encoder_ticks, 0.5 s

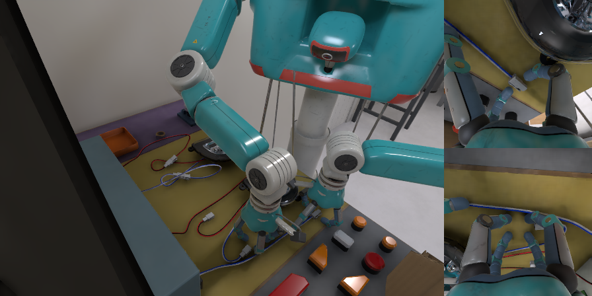R joints 54 12 -70 69 -125 80 -48, 434 -36 874, 0 0 -100, 38 -93 0, 33, tips 0 -23 123, 23 0 123, 0 24 123, -23 0 123. L joints 38 24 -72 103 -138 88 -40, 300 81 861, 0 0 -100, -50 -87 0, 29, tips 0 21 111, 96 0 108, 0 -21 111, -96 0 108. Torso joints 610. Base. Camera 774 15 1403, -71 -31 -63, -42 91 3
2663,2185,1257,2828,628,2958,1506,33,0,-23,123,23,0,123,0,24,123,-23,0,123,2475,2319,1229,3215,478,3055,1593,29,0,21,111,96,0,108,0,-21,111,-96,0,108,610,0,0,2048

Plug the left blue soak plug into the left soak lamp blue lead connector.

2668,2171,1256,2804,630,2954,1500,40,0,-25,121,22,0,120,0,23,120,-22,0,120,2475,2317,1228,3210,477,3053,1593,33,0,24,112,96,0,108,0,-22,112,-97,0,108,610,0,0,2048
